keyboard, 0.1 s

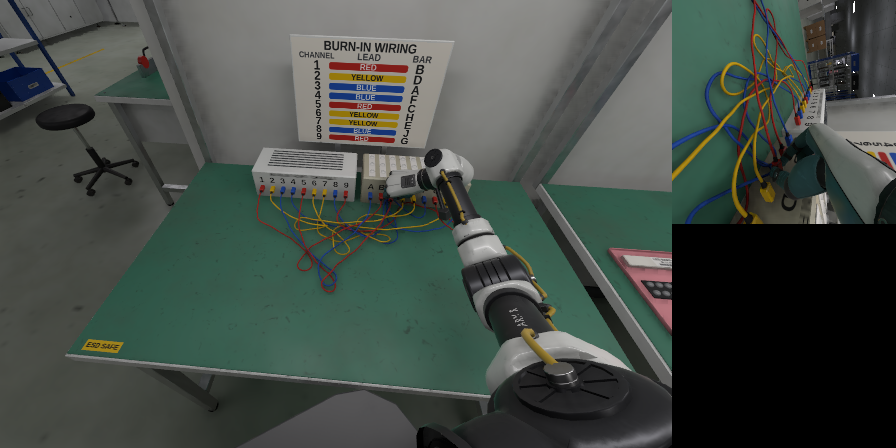R 186 560 658, -4 80 60, -100 -1 -5, 0, tips 22 39 123, 16 59 124, 7 45 63, -10 43 56, -22 42 51. Base. Head -25 44. Camera 1435, 1 72 69, 100 -2 0

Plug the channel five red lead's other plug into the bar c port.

> thumb -2 -1 1
